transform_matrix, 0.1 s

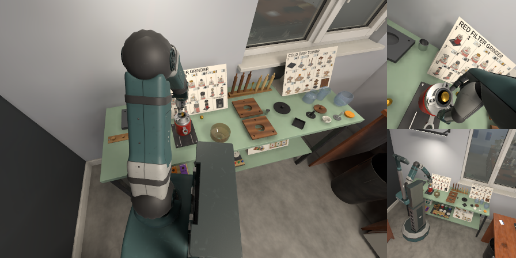R 57 -492 196, 1 25 -97, -3 -97 -25, 35, tips 15 12 124, 15 81 125, 7 43 74. Base. Head -86 54. Camera -55 100 861, 4 -58 -81, -100 -7 0
matrix: 0.999 -0.034 0.008 0.057 -0.035 -0.969 0.246 -0.492 -0.001 -0.246 -0.969 0.196; gripper: 0.035; thumb: 0.015 0.012 0.124; index: 0.015 0.081 0.125; middle: 0.007 0.043 0.074
base: 0.000 0.000 0.000
head: -1.499 0.949

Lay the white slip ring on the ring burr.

matrix: 0.999 -0.034 0.008 0.057 -0.035 -0.968 0.248 -0.492 -0.001 -0.248 -0.969 0.198; index: 0.015 0.080 0.126
